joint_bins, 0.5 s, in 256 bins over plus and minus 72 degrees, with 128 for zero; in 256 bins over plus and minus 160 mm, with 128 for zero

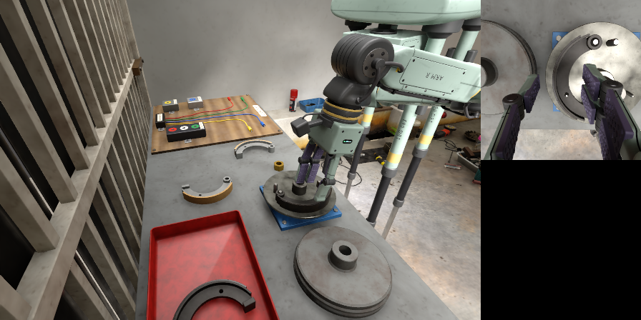R joints -83 105 73 98 73 93 -2, 687 237 96, 19 -6 -98, -31 -95 -1, 50. Torso joints 577. Base. Camera 1026 495 427, -44 -70 -55, -83 55 -3

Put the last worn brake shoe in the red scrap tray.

127 128 128 129 128 128 128 94 128 128 128 128
